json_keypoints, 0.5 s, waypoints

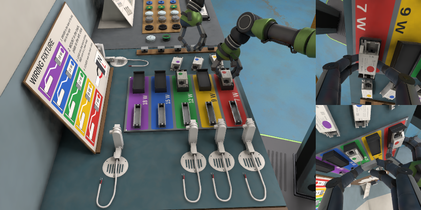R 520 13 137, -25 59 -76, -97 -15 20, 19, tips 0 -18 144, 12 25 147, -12 10 143. L 373 39 50, -5 -10 -99, 94 32 -8, 33, tips 0 25 144, 12 -26 146, -12 -26 146. Base. Camera 331 999 764, 24 -68 -69, -95 -31 -3
{"right": {"points": [550.6, -58.2, 229.0, 539.1, 16.0, 133.4, 501.5, 10.1, 141.4], "thumb": [0.0, -18.5, 144.2], "index": [11.5, 24.9, 146.9], "middle": [-11.5, 10.0, 143.0]}, "left": {"points": [379.0, 50.9, 169.4, 398.3, 47.3, 48.0, 347.9, 30.1, 52.3], "thumb": [0.0, 24.7, 143.9], "index": [11.5, -25.9, 146.1], "middle": [-11.5, -25.8, 146.1]}, "base": [0.0, 0.0, 0.000]}

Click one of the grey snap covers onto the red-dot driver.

{"right": {"points": [550.5, -58.2, 228.8, 531.7, 14.9, 134.7, 508.6, 11.3, 139.6], "thumb": [0.0, -8.7, 141.1], "index": [11.5, 5.9, 140.9], "middle": [-11.5, 9.9, 143.0]}, "left": {"points": [378.8, 51.2, 177.3, 408.4, 51.2, 55.0, 337.3, 27.0, 61.0], "thumb": [0.0, 40.7, 145.3], "index": [11.5, -40.4, 146.4], "middle": [-11.5, -40.3, 146.4]}}
